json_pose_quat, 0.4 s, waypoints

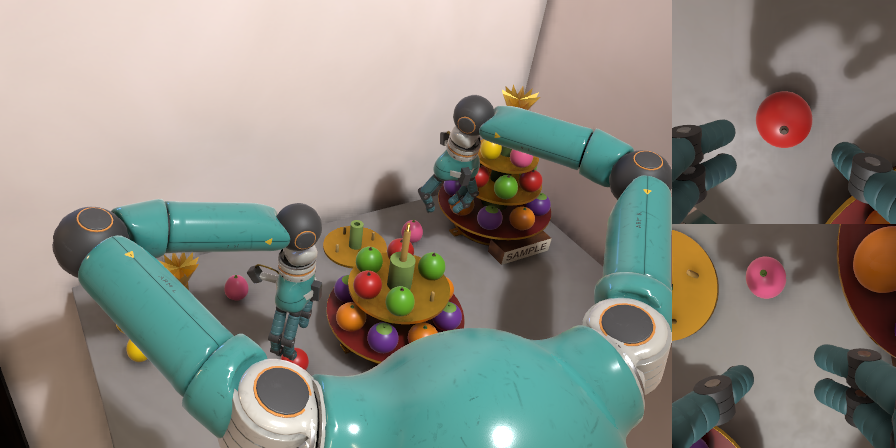R 627 -234 152, 20 0 -98, 1 -100 0, 36, tips 0 -27 146, 12 26 147, -12 26 146. L 401 127 91, 0 0 -100, 80 -60 0, 58, tips 0 38 145, 12 -37 147, -12 -37 147. Base. Camera -392 331 967, 75 -25 -61, -27 -96 6
{"right": {"position": [0.627, -0.234, 0.152], "rotation": [0.002, -0.995, -0.007, -0.100], "gripper": 0.036, "thumb": [0.000, -0.027, 0.146], "index": [0.012, 0.026, 0.147], "middle": [-0.012, 0.026, 0.146]}, "left": {"position": [0.401, 0.127, 0.091], "rotation": [0.001, -0.895, -0.446, 0.002], "gripper": 0.058, "thumb": [0.000, 0.038, 0.145], "index": [0.012, -0.037, 0.147], "middle": [-0.012, -0.037, 0.147]}, "base": [0.000, 0.000, 0.000]}

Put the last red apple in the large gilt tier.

{"right": {"position": [0.637, -0.213, 0.146], "rotation": [0.004, -0.993, -0.028, -0.116], "middle": [-0.012, 0.027, 0.147]}, "left": {"position": [0.400, 0.127, 0.068], "rotation": [-0.002, -0.895, -0.446, 0.001], "gripper": 0.059, "thumb": [0.000, 0.038, 0.146], "index": [0.012, -0.038, 0.147]}}
